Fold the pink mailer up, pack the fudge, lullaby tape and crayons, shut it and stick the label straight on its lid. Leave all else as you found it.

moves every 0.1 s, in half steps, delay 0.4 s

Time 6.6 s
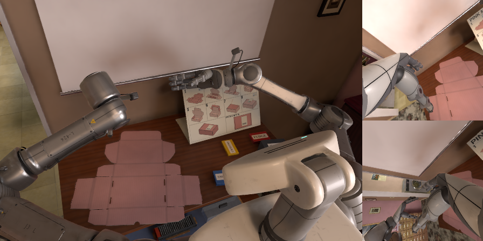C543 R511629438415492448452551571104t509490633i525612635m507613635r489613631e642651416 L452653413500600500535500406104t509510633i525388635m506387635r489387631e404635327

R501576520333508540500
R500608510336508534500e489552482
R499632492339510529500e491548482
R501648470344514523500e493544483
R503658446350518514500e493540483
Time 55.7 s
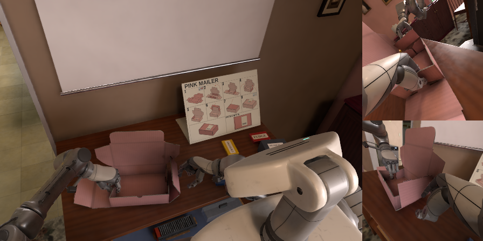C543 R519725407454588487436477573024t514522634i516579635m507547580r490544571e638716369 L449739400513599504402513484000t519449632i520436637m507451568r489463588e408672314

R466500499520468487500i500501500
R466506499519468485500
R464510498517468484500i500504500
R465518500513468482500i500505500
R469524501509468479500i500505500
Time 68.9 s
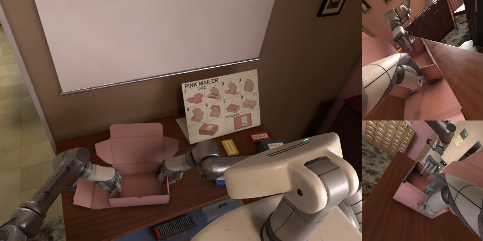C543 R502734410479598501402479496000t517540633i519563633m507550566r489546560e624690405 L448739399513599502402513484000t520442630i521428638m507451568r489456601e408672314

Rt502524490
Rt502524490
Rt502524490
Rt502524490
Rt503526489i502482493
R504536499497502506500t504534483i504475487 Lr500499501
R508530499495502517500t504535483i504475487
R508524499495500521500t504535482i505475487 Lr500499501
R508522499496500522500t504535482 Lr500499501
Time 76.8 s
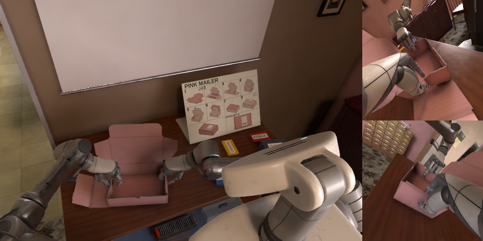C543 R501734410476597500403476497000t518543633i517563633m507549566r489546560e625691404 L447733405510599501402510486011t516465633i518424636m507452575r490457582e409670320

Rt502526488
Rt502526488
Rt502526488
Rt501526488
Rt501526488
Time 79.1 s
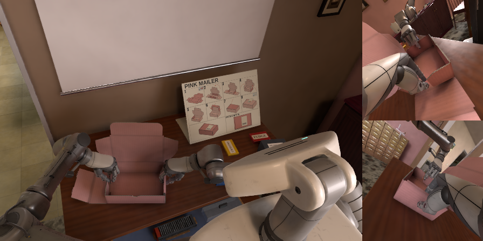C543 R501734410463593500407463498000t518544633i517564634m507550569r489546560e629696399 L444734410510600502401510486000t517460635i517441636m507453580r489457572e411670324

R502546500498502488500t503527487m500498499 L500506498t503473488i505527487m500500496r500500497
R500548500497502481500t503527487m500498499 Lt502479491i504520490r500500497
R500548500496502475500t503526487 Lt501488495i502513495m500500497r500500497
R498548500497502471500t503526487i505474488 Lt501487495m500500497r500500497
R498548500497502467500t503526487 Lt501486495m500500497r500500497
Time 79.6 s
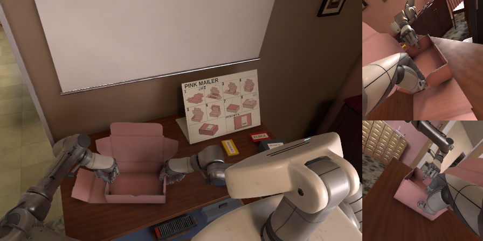C543 R501735410462592501408462498000t518545632i517564634m507551569r489546560e629696398 L444735409510600502401510486000t518455633i519447634m507453578r489457570e411671324

R500550498497502469500t503526487m500498501 Lt501485495m500500497r500499497
R502550498496502477500t503526487 Lt502485495m500500497r500499497
Rt503527487 Lt502485494i503514494m500500497r500499497
Rt503527487 Lt502485494m500499497
Rt503527487 Lt502485495i502515494r500499498
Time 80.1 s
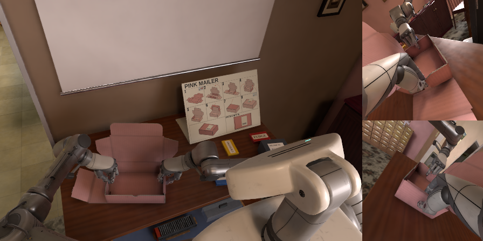C543 R501735410477597502403477498000t518545632i518564634m507550566r489546560e623693403 L444735409509600502401510486000t517457634i518446635m507453573r489457565e412671324

Rt503527487 Lt502482493i500517492m500499499r500498499
Rt503527487 Lt502479491i497520490m500499499
Rt503527487 Lt503475489i499523488
Rt503527487 Lt503474489
Rt503527487 L497500504t502482494i502516493r500500499
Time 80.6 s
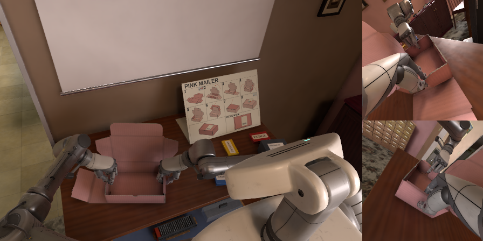C543 R500735410484599502401484499000t518544632i518563633m507549564r489546560e620691406 L444735409510600502401510486000t517456634i525447635m507452568r489455561e412671324

Rt503527487 Lt502484495i502515494
Rt503527487 Lt502484494
Rt503527487 Lt502484494
Rt503527487 Lt500495499i498503499m500501503r500501503
Rt502523490i503479491m500500503 Lt500496499i498501499m500501505r500502505
R504544499t501510497i501491497m500500502 Lt500500499i499498500m500501506r500502505
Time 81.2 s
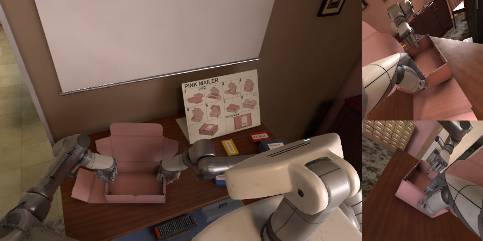C543 R500735410484599502401484499000t518544632i518563633m507549564r489546560e620691406 L444735410510600502401510486000t517456634i520446636m507451567r489453560e412671325

R504536499t500499500i501500500m500500501 Lt498509500i498485502m500500506r500501506
R504528499497500495500i501501500 L499498504t497517499i498482500m500500507r500501506
R506520499m500500501 L500496502t497517500i497475501m500500506r500501505
R507510497t500501499i500501500 Lt498511499i498481498
R507500497t500498500i500503501m500499502r500499501 L500492498i499491499
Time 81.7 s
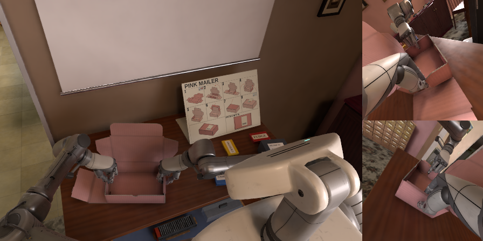C543 R500735410484599502401484499000t518544632i517564633m507549564r489546560e620691406 L444735409510600502401510486000t517459635i519446635m507453572r489456564e412671324

R502466498498502498500t498491501i499508501m500499505r500499503 L498460498498498500500r500500501e490476500
R498426498498506498500t497484501i498515501m500498511r500498506 L490422496498494498500e481458495
R488424498498516498500t497483501i498515501m500499508r500498507 L473424492495484493500
R476456498499528496500i499509501m500498508r500499506 L454456486490474488500
R468484499499536496500i500502500m499500506r500499505 L439484486488468486500
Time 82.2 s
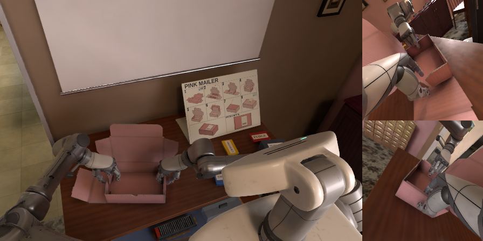C543 R501735410486599501401486499001t517541632i518567634m507549564r489546560e620690406 L443735410510600501402510486025t514477634i516420636m507453580r489457571e411671324

R465494500501540494500i501498500m499500505r500500503 L433494489488466486500
R466500499501540494500i500497500 L435498487486464486500
R466502499501540496500 L437498488486464486500
R468508499499538496500 L439498488486466486500
R467516501499538494500 L441502488486466488500e497494495
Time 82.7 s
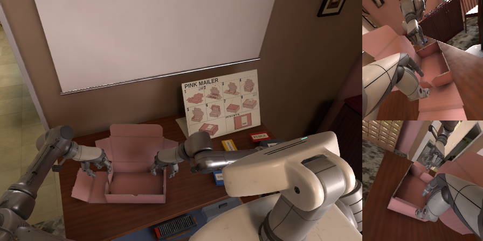C543 R496722410489599501402489516026t514522634i516583636m507546577r489544569e614690408 L435721408516599498406515469025t514477634i516420635m507453580r489457572e406663319

R465532500497538491500 L443506491485466490500
R464548500496538489500e432520471 L442508493483466491500
R469570501495532491500e444522469 L442512495481466491500
R475582502497524493500 L442512495481468493500
R488572500499514496500 L446514495481468493500
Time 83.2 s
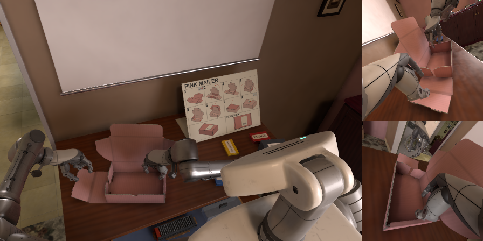C543 R487723410495600503413494549026t514521634i516581636m506547579r489544571e598697402 L419721406531595493423520440025t514477634i516420635m507453580r489457572e405662315

R498542498 L450516494481466493500
R504522499 L462530494481466493500
R505522497500500500500 L478546496479468495500
R504524499 L496566501479470495500
L510576504479470495500
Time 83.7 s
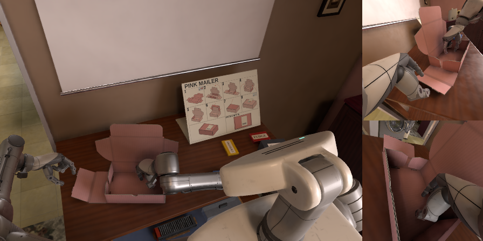C543 R480740411502600499428502569026t514521634i516581636m506547579r489544571e586703394 L403724404541590488446514417025t514477634i516420635m507453580r489457572e405662316

L512558502484478497500
L508526499
Ri501501501 Le501496508
L502498500
L502498500500500500500
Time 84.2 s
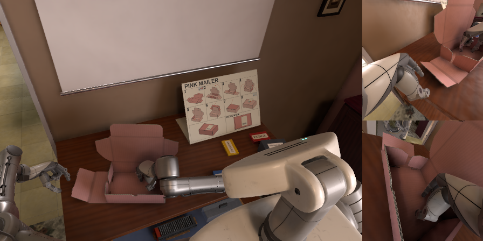C543 R480741411500600501428500570026t514521634i516580635m506547579r489544571e586704393 L399735404550585485469501405025t514477634i516420635m507453580r489457572e408667319

Rt500500501 L504500501
R507522497500498500500i501502501 L538498504e495498483
R507522497505498505500 L580498505500502500500e486494461
L599484504504506501500
R507524497504500503500 L591464503508512501500
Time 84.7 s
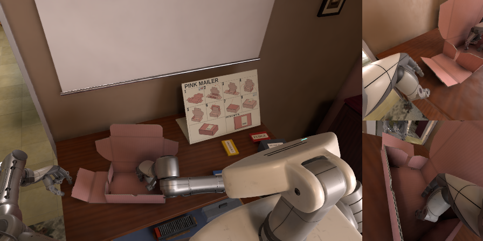C543 R480741411500600501428500570026t514521634i516579635m506547579r489544571e586704393 L400741404552584484476496403025t514477634i516420635m507453580r489457572e408668319

Rt500500501i499499500m500500501 L566452503516520499500
Ri499499499 L549452500521528497500
L542460501523532496500i501500500
L542468501525534498500
L545476499525532498500i502499501
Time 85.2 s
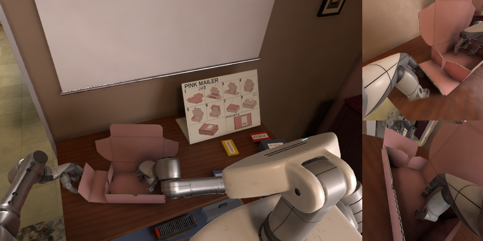C543 R480741411498600503428497569026t514521634i517581636m506547579r489544571e587705393 L416737405550585484472498404025t514477634i516421635m507453580r489457572e405666311

L543482499524532500500i502498501
L542486501524532502500e508512515
Rt500499500 L540490502524534504500e507506519
L538492502521534507500i500498500e509510520
L538496502520532511500e507510519
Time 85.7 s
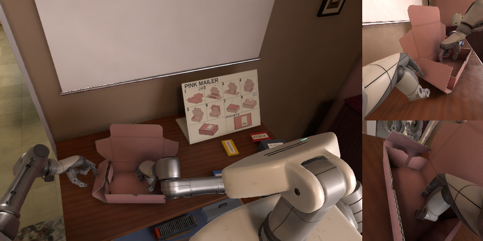C543 R480741411499600502428497569026t514522634i516580635m506547580r489544571e587705393 L427726405548587491448520417024t514477634i516422635m507453580r489457572e404666309

L538500504520532513500
L536502504518532515500i500501500
L536506504516532517500i500501501
L536510504515532519500
Rt500499501 L536516506513532520500
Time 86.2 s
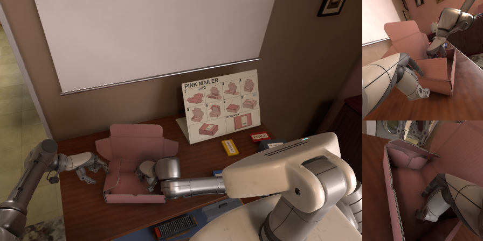C543 R480741411499600502428497569026t514522634i516580635m506547580r489544571e587705393 L436724406540591497426531441026t514477634i517419635m507453580r489457572e406668311

L531522507509532522500
L525532508507534521500i500499500
L519538509505534519500
L511532506504524513500i499499500
L506514503i499500500
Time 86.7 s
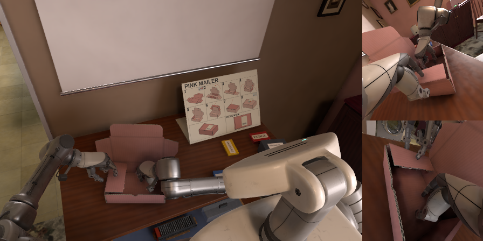C543 R480741411498600502428497569026t514522634i516580635m506547580r489544571e587705393 L444726407525597501408524468025t514478634i517421636m507453580r489457572e407669316

hold
hold
Rt500498501 L492506501502504490500i500502499
Rt500498502 L484510499505506485500t501496500
L490514500504506501500e503498509
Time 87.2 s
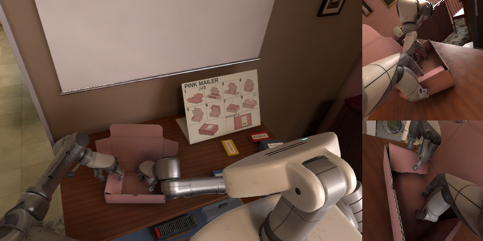C543 R480741411498600502428497569026t514522634i516580635m506547580r489544571e587705393 L447732409515599501402515487025t514478634i516420636m507453580r489457572e411671324

L502512500500502524500t501496500i501499500
L506510501497500534500t501497500
L506510501495500532500t500497500i500499500
L502506502497500520500t501497500i500499500
Rt499497500
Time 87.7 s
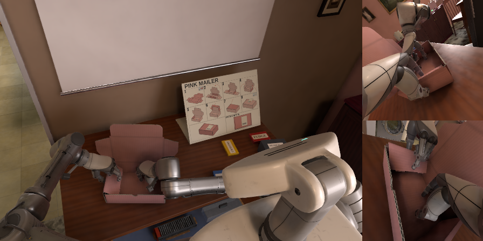C543 R480741411499600502428497569026t514522635i516580635m506547580r489544571e587705393 L445734409517598502402517491022t514474634i516420635m507452580r489457572e412672324

Lt500497500i500499500
Rt499496500 Lt500497499i500505500
Lt500495499i501508500m500500498r500500498
Lt500495499m500500497
Lt500494499i501507499r500500497
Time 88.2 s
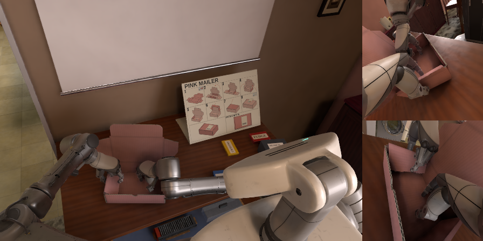C543 R480741411498600502428497569026t514522635i516580635m506547580r489544571e587705393 L445735409499600500400499491019t515471634i516418635m507453580r489457571e411668326

Lt500492499i500508499m500501497
Lt500491498i500509498r500499498
Lt501490497i501510498m500501497r500499498
Lt501488497i501510498
Lt501487497i501510499m500500497r500500498
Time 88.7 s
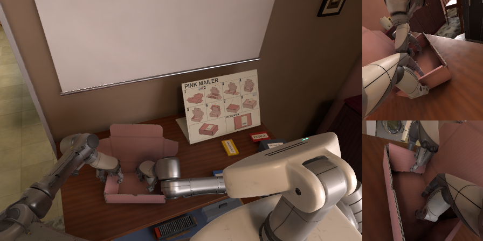C543 R480741411498600502428497569026t514521634i516580635m506547580r489544571e587705393 L445735409499600500400499491016t515469634i517421635m507452578r489456569e411668326

L500500500t501486496i501510498
Lt501484496i501511498
Lt501482495i501512497m500501498r500500499
Lt501481495i501512497
Lt502480494i502513496m500501498r500499498
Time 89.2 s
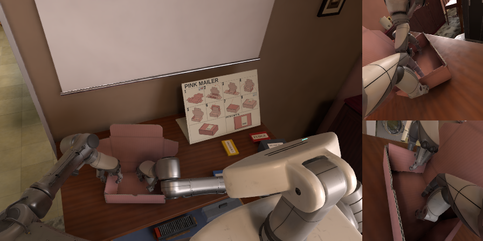C543 R480741411498600502428497569026t514521634i516580635m506547580r489544571e587705393 L445735409499600500400499491013t516468634i517426635m507451575r489455566e411668326

Lt501479493i502514496m500501498
Lt501478493i502515496
Lt502477492i502515496m500501498r500500499
Lt502476491i502516495
Lt502475491i502517495m500500497
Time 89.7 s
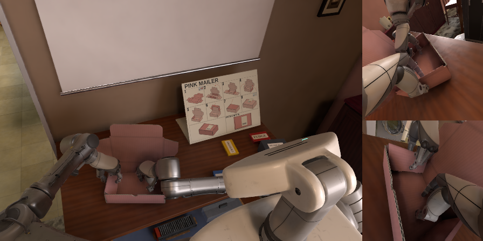C543 R480741411498600502428497569026t514521634i516580635m506547580r489544571e587705393 L445735409498600500400498491011t516467634i517428634m507451574r489455564e411668326

Lt502474490i502518494r500499499
Lt502473490i503519494
Lt502472489i503520493r500499499
L500500500501500496500t502472489i503521493m500501498
L496502499501500484500t502470488
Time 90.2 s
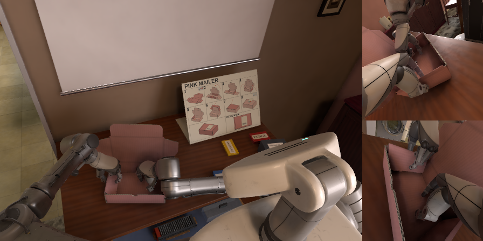C543 R480741411498600502428497569026t514521634i516580635m506547580r489544571e587705393 L445735409498600500400498491011t516466634i517429634m507450572r489455562e411668326

L492504499503500468500t503469487i504522492m500502499
L488506498504498460500t503468487i504522492
L484510497503498458500t503466485
L482514497503498458500t504464484i503521492m500503500
L484518497503500458500t504464485i504527488m500503501
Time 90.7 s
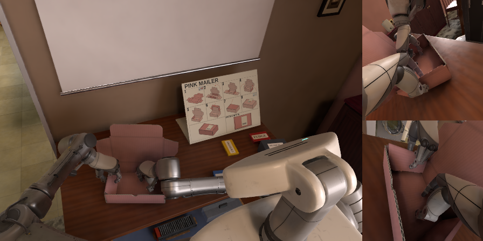C543 R480741411498600502428497569026t514522634i516580635m506547580r489544571e587705393 L445735409505600500400505491010t516466634i517431634m507448571r489453561e411669326

Rt499495501 L488522498t504464484i504528487m500503500
L492526499497498491500t504463483i504530486m500503500
L494528497495498505500t505463482i504531485m500502500
L494530497496498512500t505463482i504532485r500500499
Rt499493501 L494532499495500517500t505463482
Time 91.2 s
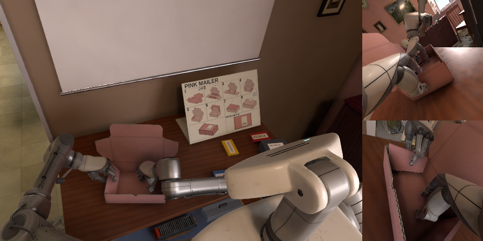C543 R480741411498600503428497569025t514522634i516580635m506547580r489544571e587705393 L444734409537593505407537493008t516464634i519432634m507448570r489453561e414675326

L494530499493498519500t504463482m500503500e496492499
L494530497494498513500t504464482e498494502
Lt504464483m500503500
Rt499492501 Lt505464483i505529486
Lt505464483m500503500
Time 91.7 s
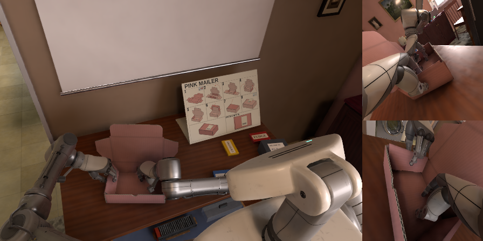C543 R480741411498600503428497570024t514523634i516580635m506547580r489544571e587705393 L444734409527596504404527493006t516463633i518433634m507448569r489453560e414674326

Rt499492502 Lt504464482
Lt504464482
L490528498497498495500t504465483i505528487
Rt498491501 L492524499498498486500t504466484i505526488
L494520497500498474500t504468486
L494522497499498467500t504468486i505524489
Rt498491500 L496524497499498467500t504469486i505524490
L498530498t503469486i504523490
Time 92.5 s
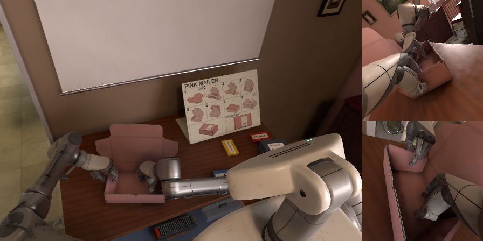C543 R480741411498600503428497570024t514523634i516580635m506547580r489544571e587705393 L444734409522598503403522492005t516463634i517434634m507449568r489453560e413672326

L503536496497500493500t503470487
L505540497495500505500t503470487m500503500
L507544497496500513500t503470487
L507544497495498521500t503471488i504522491
L507544497494498523500t503471487
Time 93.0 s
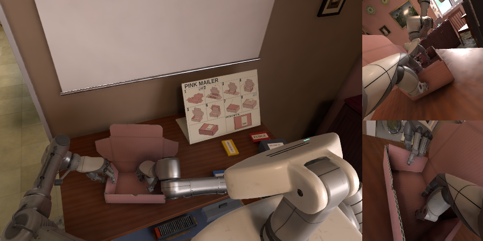C543 R480741411498600503428497569026t514521634i516580635m506547580r489544571e587705393 L443734409541591505409541492005t516463634i525434634m506448569r489453560e416676328

L507544497493498515500t503471488i503517492m500503500
Lt503472488
Rt498491502 Lt503473488
Lt503473489i503515493
Lt503473489
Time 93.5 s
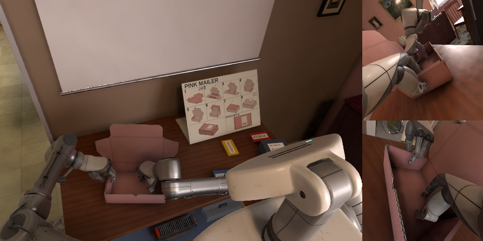C543 R480741411498600503428496569025t514522633i516580635m506547580r489544571e587705393 L443735409526596505404527492000t517461633i518441632m506449568r489453560e414674326

Lt503473489
Rt498488500i500502500 L505538497t502479492i502511495m500502500
R504522499t497483500i500506500 L505534497t500493498i500504498m500501500
R504518499t497478499i500509500 L505528497t500501500i499500500m500500501
R504514499t496473499i500510500 L505522497i500499500
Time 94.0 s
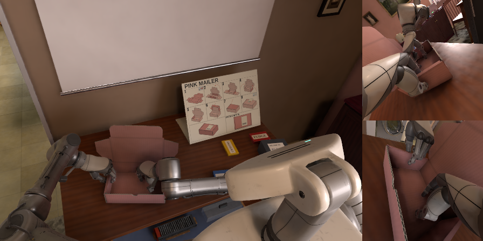C543 R480741411498600503428497569025t514522634i516580635m506547580r489544571e587705393 L443735409523597505403523492000t517461633i518441632m506449568r489453560e413673326

R504510499t495468497i500510500 L503516496i500499500m500500501
R507506497t495467495i500510500 L502510498t500499500i500498500
R507496497t496473494i500510500 L502498498t500502500i500496501m500501502r500501501e499492506
R504450499t498488497i500511500 L505460497t499509500i499490502m500502504r500502504e490476500
R504406499t500504503i500511500 L503420496496496497500t498514500i499485502m500505507r500501506e481462495
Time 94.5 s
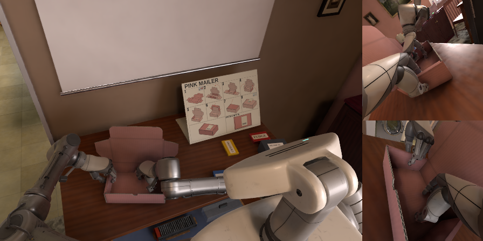C543 R480741411498600503428497570042t512511634i516591635m506547580r489544571e587705393 L444735409524597504403524491004t516464633i518440632m506448568r489453560e413673325

R516388499502496500500t501509504i500508499 L493410493493486495500t498510501i498488502m500503509r500501506e478460484
R536398500502492498500t501508503 L485430490487474492500m500502505r500501506
R570434503502488498500e555474535 L480456489484468489500m500501504
R600474506502482498500t500502501 L479472491484466489500m500500502r500501503
R620496509505480497500 L479482491485466490500m500500502
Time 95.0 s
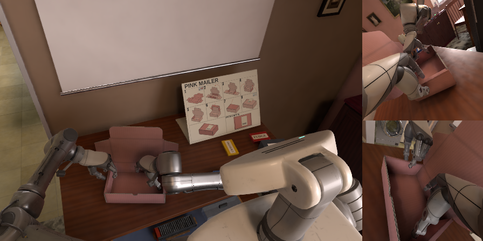C543 R480729411497600503428496569079t508483631i516609635m506547580r489544571e587703395 L443725409525597502404525489019t514475634i517426635m507452574r489455565e410669324

R622498510505478497500 L479486491485464490500
R620500509505478497500 L478488488485464490500
R619502513503478496500 L478490488485466490500
R617502527503478496500e636452498 L480492489485466490500
R613500541505478497500e632438497 L479490491485466490500i500499500
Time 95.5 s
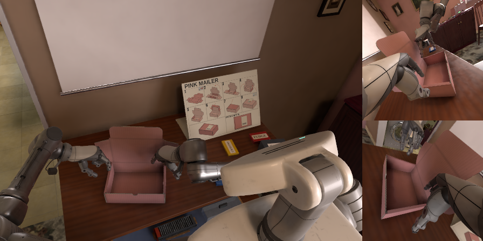C543 R502718412498600507420494559073t509490633i516612634m506547580r489544571e604698402 L438716406533594498414530458023t514477634i516422635m507453579r489457571e405663316

R606500556505478497500 L479490493485466490500
R601502565505478497500 L479490493485466490500e490480474
R596500572504478499500 L479488493485466490500
R596498572504480499500 L479488493485466490500
R596498572504480499500 L479488493484466489500i500501500
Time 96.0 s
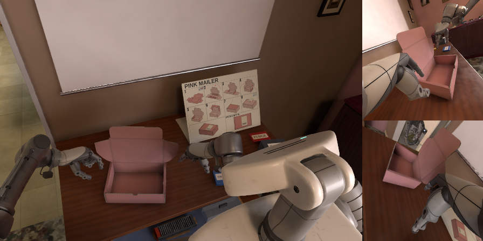C543 R531718419498599511410494542074t509490633i516612634m506547580r489544571e638689401 L432713404543590497434529431024t514477634i516422635m507453580r489457571e402660306

R594498570505480497500 L479486495484466489500
R594498572504480499500 L478486496485466490500
R594498572504480499500 L478486496485466492500
R594498572504478499500 L480486497485466492500
R594500570505478497500 L482484497485466490500
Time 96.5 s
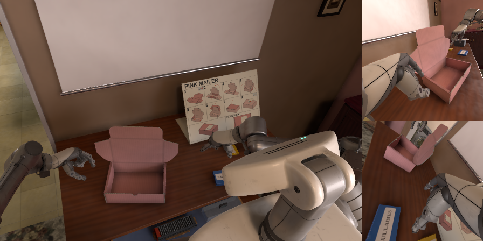C543 R553718435498599514404494526074t509490633i516612634m506547580r489544571e663668397 L427710403551586498458523412024t514477634i516421635m507453580r489457571e399655298

R594498572505480497500 L480482499485466490500
R594498570505480497500 L480484499485466490500
R594498570505478497500 L480484499485466492500e496456489
R592500568505478497500 L482486497485468492500
R592498568505478497500 L488488498491480494500
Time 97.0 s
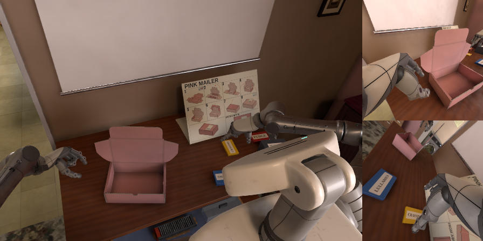C543 R579718456497598518400496505074t509490633i516612634m506547580r489544571e673648395 L422706403559580504491511401023t514477634i517422636m507453580r489457571e398648292

R592500570505478497500
R588514567505480497500 L500498498500498500500
R578534559505482497500
R551568537505488497500
R522590516e460548520
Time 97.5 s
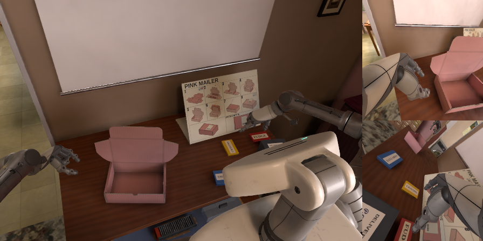C543 R603717474495598521401497486074t509490633i516612634m506547580r489544571e672647395 L417703403563577510516500401023t514477634i517422636m507453580r489457571e397638289

R504570501
hold
hold
hold
hold
